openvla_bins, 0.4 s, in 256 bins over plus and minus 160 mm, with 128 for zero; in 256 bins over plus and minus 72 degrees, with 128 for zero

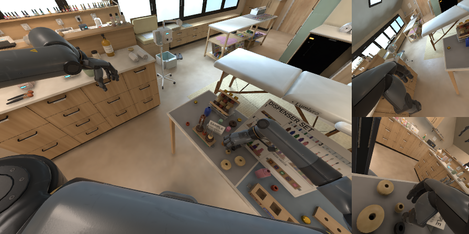R 329 176 686, 0 61 80, -100 -5 3, 36, tips 17 21 124, 26 73 125, 6 73 125, -15 73 121. L -305 -158 542, 0 61 79, -25 77 -59, 62, tips 16 -7 124, 27 -86 125, 6 -86 124, -16 -86 121. Base. Camera 1579, 0 -61 -79

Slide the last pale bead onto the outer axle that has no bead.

125 139 134 128 128 128 95 128 128 128 128 128 128 128 128 128 128 128 128 128 128 128 128 128 128 167 128 128 128 128 128 128 128 128 128 128 128 128 128 128 128
